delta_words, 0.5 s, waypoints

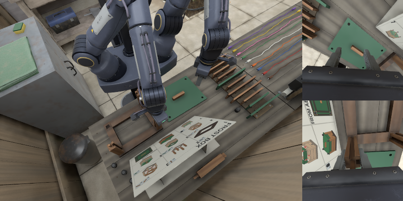R -28 635 233, -1 100 0, -54 0 84, 29. L 186 575 411, -1 100 1, -45 0 -89, 55. Base. Camera 777, -8 88 46, 100 9 0

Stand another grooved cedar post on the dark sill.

R down 1 away 1 tipaway 0 open 27 L right 1 up 1 B500500500
